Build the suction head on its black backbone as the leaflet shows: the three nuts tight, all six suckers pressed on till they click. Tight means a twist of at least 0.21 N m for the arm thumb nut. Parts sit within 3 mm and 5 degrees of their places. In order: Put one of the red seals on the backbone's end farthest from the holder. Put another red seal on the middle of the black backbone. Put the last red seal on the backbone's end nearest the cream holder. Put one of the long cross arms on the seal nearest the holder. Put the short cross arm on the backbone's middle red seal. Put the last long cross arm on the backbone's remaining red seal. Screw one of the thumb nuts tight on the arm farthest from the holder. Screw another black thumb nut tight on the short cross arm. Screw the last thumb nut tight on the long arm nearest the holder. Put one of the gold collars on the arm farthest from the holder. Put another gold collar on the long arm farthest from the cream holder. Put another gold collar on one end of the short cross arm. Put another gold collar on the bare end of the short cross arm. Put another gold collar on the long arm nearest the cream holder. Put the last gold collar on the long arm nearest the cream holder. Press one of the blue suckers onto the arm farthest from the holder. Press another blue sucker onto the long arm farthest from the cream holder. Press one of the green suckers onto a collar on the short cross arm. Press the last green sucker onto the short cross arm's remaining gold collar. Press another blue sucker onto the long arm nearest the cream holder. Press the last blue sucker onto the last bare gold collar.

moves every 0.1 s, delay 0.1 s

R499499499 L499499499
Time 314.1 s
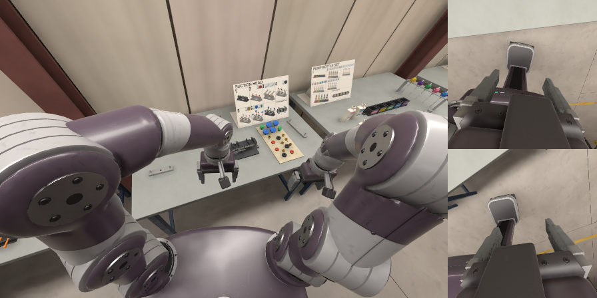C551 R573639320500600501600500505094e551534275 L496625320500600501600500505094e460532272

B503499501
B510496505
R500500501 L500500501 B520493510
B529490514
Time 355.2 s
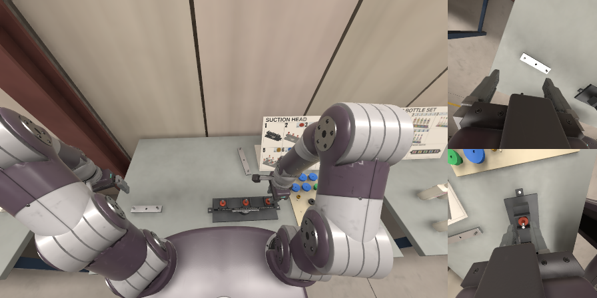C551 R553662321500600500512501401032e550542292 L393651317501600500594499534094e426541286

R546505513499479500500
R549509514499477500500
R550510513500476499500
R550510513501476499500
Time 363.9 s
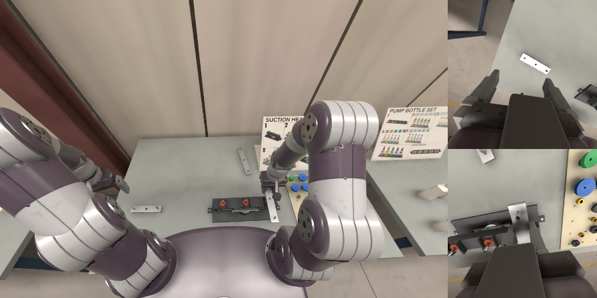C551 R548670330500600500600500504030e548548302 L393651317500600500594500534094e425541286

R500504499
R500504499
R500503499
R501503499
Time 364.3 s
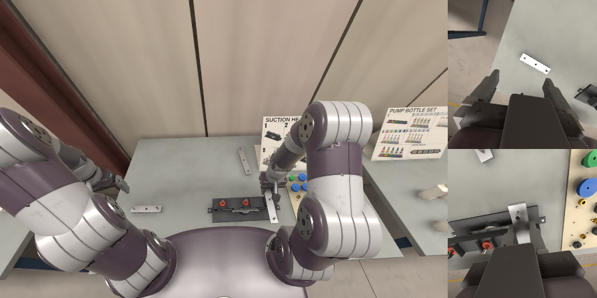C551 R548672330500600500600500504030e548550304 L393651317500600500594500534094e425541286

R501503499
hold
hold
R501499499
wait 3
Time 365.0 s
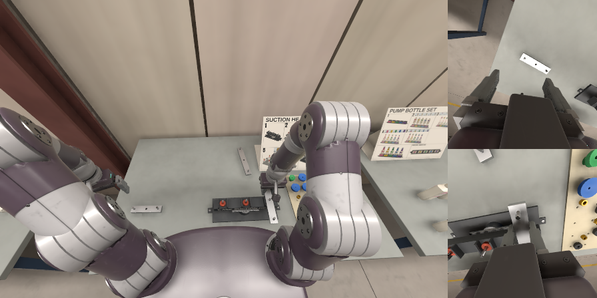C551 R548672330500600500600500504030e548550305 L393651317500600500594500534094e425541286

R500500499500500500514
R500500499500500500511
hold
hold
R501497499 L501501499500497500500
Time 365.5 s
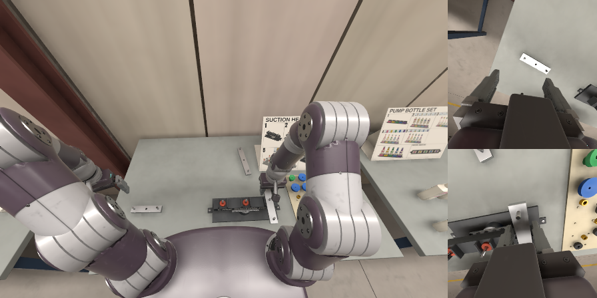C551 R548673330500600500600500504041e548550305 L393651317500600500594500534094e425541286

R501491499 L502507499500491500500
R501482499 L504514499500482500500
R504470499 L506522499500472500500
R513466499500502500500 L507528499500466501500
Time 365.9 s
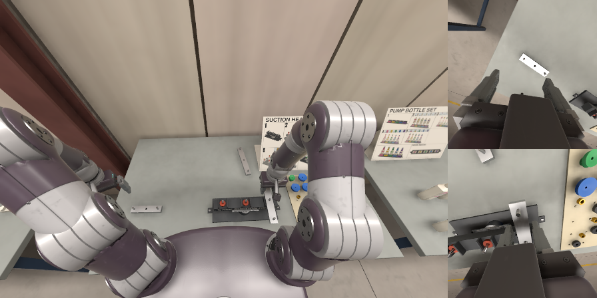C551 R548667329500600500600500504041e548545298 L393656317501600500585500552094e423544289

R531474498500505500500 L508530499500463501500
R546484497500508500500 L509530500500462501500
R554489497499509500500 L509530500500462501500
R556490497499509499500 L508530500500463501500
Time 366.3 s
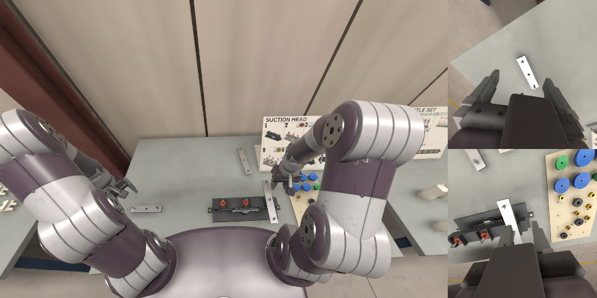C551 R563657329499600501600501496041e555542292 L397669317500600499545501589094e418551296

R556491496500510499500 L507530500501464500500
R554491496500510498500 L505527500501471500460
R551491496499509498500 L503521499500485501460
R545493497499507499500 L502513498500496501466
